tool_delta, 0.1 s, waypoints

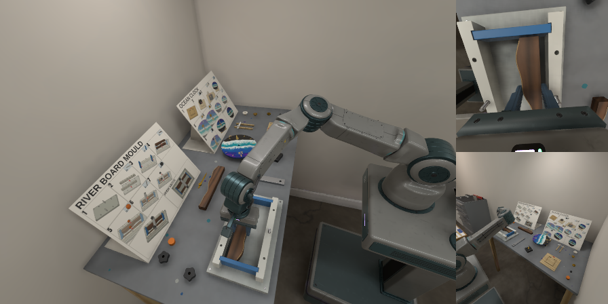R -15 654 341, 0 100 0, -95 0 32, 38. Base. Camera 704, -6 66 75, 100 9 0

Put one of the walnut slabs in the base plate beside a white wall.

R500500507500500500462
